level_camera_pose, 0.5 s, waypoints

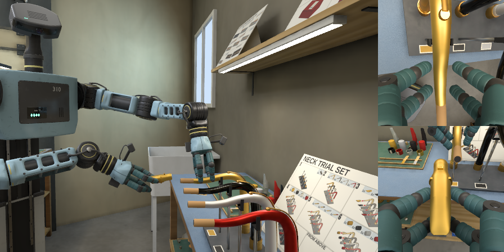R -119 253 904, 86 46 22, 24 2 -97, 18, tips 19 -17 130, 19 17 130, -19 5 125, -19 -5 125. L 55 232 906, 16 96 -23, 8 -25 -97, 26, tips 19 22 131, 19 -20 130, -19 -19 130, -19 20 130. Base. Camera 427, 0 7 100, 100 -1 0
R470563476586546522524502403018t500500500i500500500m500500500r500500500 L514558476516596477508475403026t500500500i500500500m500500500r500500500 B500500500

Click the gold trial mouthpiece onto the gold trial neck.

R474562472579560512513503401004t499533481i498454462m500468473r500531473 L514558477515596477507476403028t500499500i500498501m500498501r500502501
